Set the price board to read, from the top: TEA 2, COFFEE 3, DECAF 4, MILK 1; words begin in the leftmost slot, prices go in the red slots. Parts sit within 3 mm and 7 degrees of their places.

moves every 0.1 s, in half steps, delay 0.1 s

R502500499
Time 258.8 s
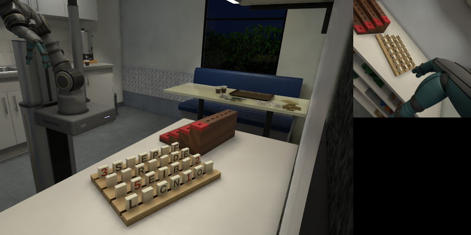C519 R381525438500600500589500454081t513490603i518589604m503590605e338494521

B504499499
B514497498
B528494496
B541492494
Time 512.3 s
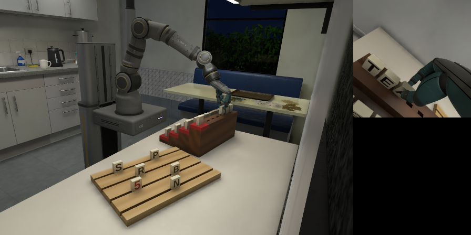C519 R545568486500600500574500433002t513529604i513550605m505538553e455491523

R500506497
R500510497
R500512497
Rt501505499i500495499
Rt500502500i500498500
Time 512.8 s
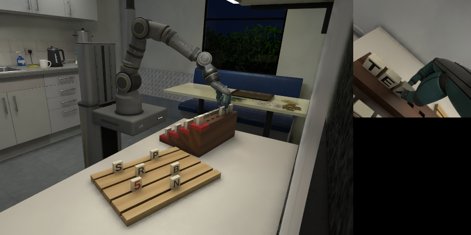C519 R546570485500600500574500433002t513529604i513550605m505538553e456491523

Rt500499500i500501500
Rt500499500i500501500
Rt500498500i500502500
Rt500497500i500503500
hold
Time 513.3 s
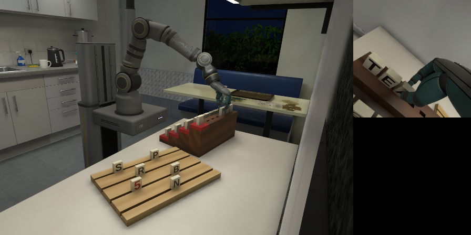C519 R545570485500600500574500433006t513526605i513553605m505538553e456491523

Rt500497500m500499502
Ri500501500m500500504
Rm500500505
R499496498i499501500m500500504
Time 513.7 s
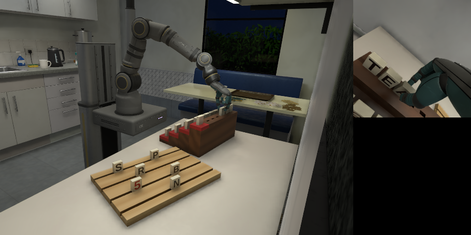C519 R545570485500600500574500433010t512524605i513555605m505537556e456491523

R499476498m500500503
R497452495t500499500
R482432478m500500502
R463424455
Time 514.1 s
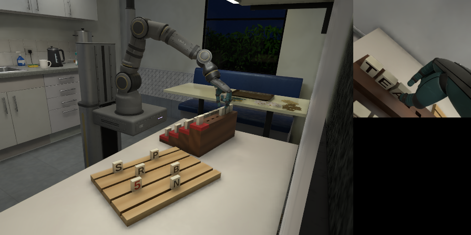C519 R545564485500600500574500433011t512523605i512555605m505537559e453491524

R440426429m500500502
R429432413m500500502
R435446421
R451462441
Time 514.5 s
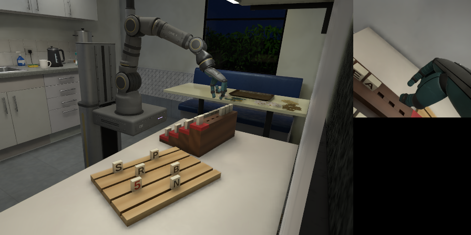C519 R534552472501600500574500433011t512523604i512555605m506537561e446489525

R474480467m500500501
hold
hold
hold
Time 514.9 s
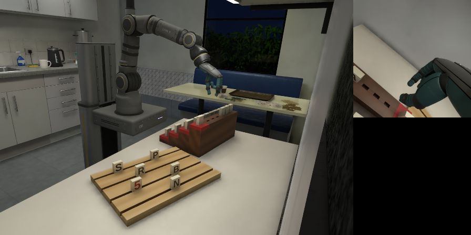C519 R531550468500600500575500433011t512523604i512555605m506537562e444489525

hold
hold
hold
hold
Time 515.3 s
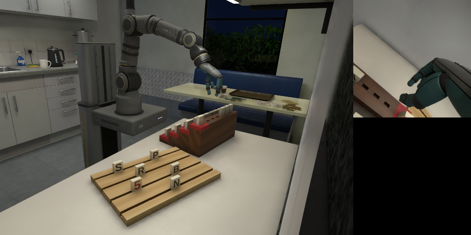C519 R531550468500600500574500433011t512523604i512555605m506537562e444489525

hold
hold
hold
hold
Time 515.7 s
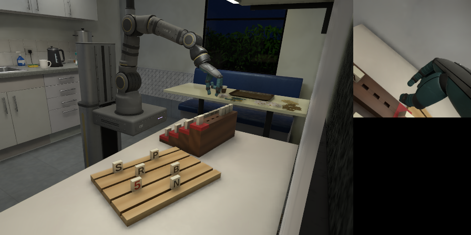C519 R531550468500600500574500433011t512523604i512555605m506537562e444489525

done
